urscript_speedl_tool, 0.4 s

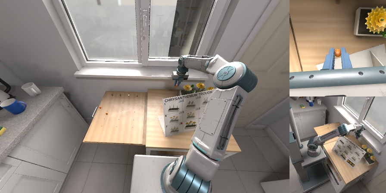R 263 539 663, 0 99 15, 100 0 -1, 14. Base. Head 3 46. Camera 769, 0 72 70, 100 0 0

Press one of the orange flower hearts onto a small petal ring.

speedl(in_tool([0.122, 0.236, 0.010, -0.06, 0.01, 0.36]), a=5)
rq_move(255)
set_base([0.000, 0.000, 0.000])
set_head([0.00, 0.00])
